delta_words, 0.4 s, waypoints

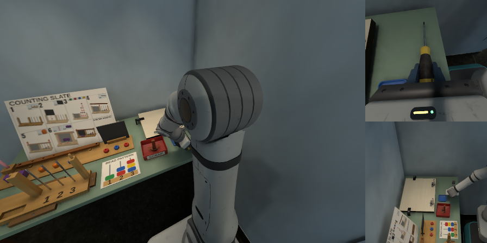R 59 498 473, 59 77 24, 39 -1 -92, 33. Base. Camera 515, 0 58 82, 100 0 0

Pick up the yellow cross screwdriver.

R left 15 up 78 near 10 tipnear 8 cw 2 tipleft 28 close 33 B500500500
